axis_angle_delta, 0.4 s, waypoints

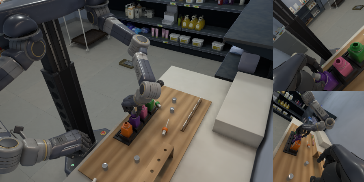R 459 -356 229, 12 32 -94, 32 88 34, 25, tips 15 19 125, 15 74 126, 6 44 74, -10 40 66, -22 39 59. L 448 -31 119, 0 0 -100, 98 -18 0, 20, tips 15 -30 124, 23 -64 125, 6 -65 125, -10 -43 56, -22 -42 50. Base. Camera 859 -578 803, -45 63 -63, 84 55 -5

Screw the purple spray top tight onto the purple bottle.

right position: 0.0 0.0 0.0; rotation: -0.98 -0.21 -0.01 0.1; gripper: 2.5; thumb: 0.0 0.0 0.0; index: 0.0 0.0 0.0; middle: 0.0 0.0 0.0; ring: 0.0 0.0 0.0; little: 0.1 0.0 -0.1
left position: 0.0 0.0 0.0; rotation: 0.77 -0.59 0.26 0.1; gripper: 2.5; thumb: 0.0 0.4 0.0; index: 0.0 -0.4 0.0; middle: 0.0 -0.3 0.0; ring: 0.0 0.0 0.0; little: 0.1 0.1 0.1
base: 0.0 0.0 0.0
